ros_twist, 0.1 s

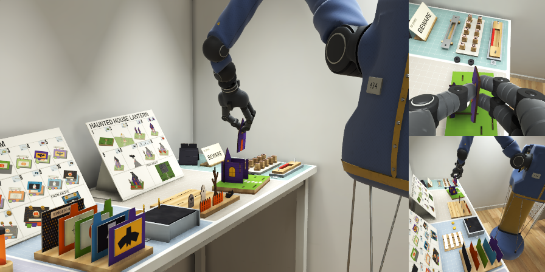R 103 -845 219, -46 -40 -79, -68 73 3, 0, tips 0 -11 176, 15 10 178, -15 9 178. Base. Camera 1143 1126 551, -41 -90 -17, -91 41 0

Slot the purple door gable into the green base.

twist: {linear: {x: 0.000, y: 0.002, z: -0.088}, angular: {x: 0.00, y: 0.00, z: 0.00}}
gripper: {position: 0.000}
thumb: {thumb_x: 0.000, thumb_y: 0.000, thumb_z: 0.000}
index: {index_x: 0.000, index_y: 0.000, index_z: 0.000}
middle: {middle_x: 0.000, middle_y: 0.000, middle_z: 0.000}
cmd_vel: {linear: {x: 0.000, y: 0.000}, angular: {z: 0.00}}
